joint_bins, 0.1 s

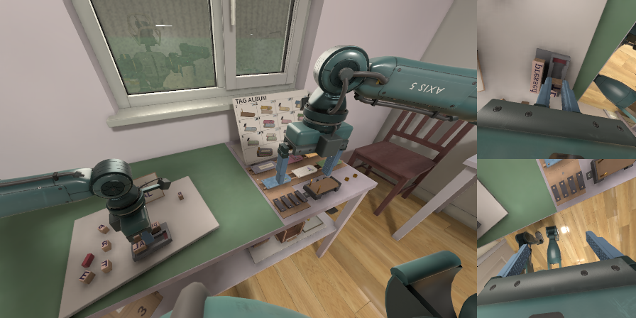R joints 120 60 -97 123 -67 98 -116, 346 -232 251, 0 0 -100, 0 -100 0, 110. L joints 93 46 -103 117 88 -80 2, 394 167 70, -1 1 -100, -93 -36 1, 19. Torso joints 290. Base. Camera 114 -21 494, 78 -19 -59, -23 -97 0

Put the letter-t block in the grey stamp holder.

128 128 128 128 128 128 128 255 126 128 127 128 126 129 128 0 128 128 128 128
